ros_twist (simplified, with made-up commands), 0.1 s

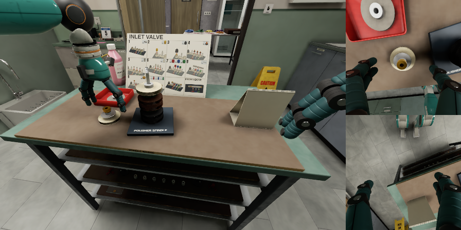R 370 -107 196, 0 0 -100, 0 100 0, 126, tips 0 -75 146, 12 74 147, -12 74 147. L 407 409 73, -1 1 -100, 14 -99 -1, 112, tips 0 65 146, 12 -64 147, -12 -64 147. Base. Camera 184 41 305, 70 38 -60, 47 -88 0

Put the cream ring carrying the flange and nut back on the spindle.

right_twist: {linear: {x: 0.000, y: 0.000, z: 0.000}, angular: {x: 0.00, y: 0.00, z: 0.00}}
right_gripper: {position: 0.126}
right_thumb: {thumb_x: 0.000, thumb_y: 0.000, thumb_z: 0.000}
right_index: {index_x: 0.000, index_y: 0.000, index_z: 0.000}
right_middle: {middle_x: 0.000, middle_y: 0.000, middle_z: 0.000}
left_twist: {linear: {x: 0.000, y: 0.000, z: 0.000}, angular: {x: 0.00, y: 0.00, z: 0.00}}
left_gripper: {position: 0.111}
left_thumb: {thumb_x: 0.000, thumb_y: -0.017, thumb_z: 0.002}
left_index: {index_x: 0.000, index_y: 0.017, index_z: 0.001}
left_middle: {middle_x: 0.000, middle_y: 0.020, middle_z: 0.000}
cmd_vel: {linear: {x: 0.000, y: 0.000}, angular: {z: 0.00}}
